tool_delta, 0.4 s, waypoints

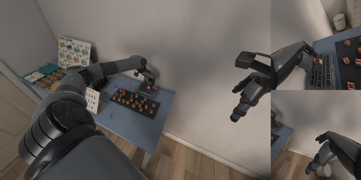R 294 238 181, 0 100 0, 65 0 76, 96, tips 17 -13 122, 29 106 123, 6 107 125, -18 107 121. L 104 540 578, 0 100 -1, -100 0 -2, 2, tips 16 -34 123, 25 -60 124, 6 -45 63, -14 -42 56. Camera 621, 0 72 70, 100 0 0

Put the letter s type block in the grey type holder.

R499500500500500500500 L494472508500500520498t503490497i499510496m500501500r500500500
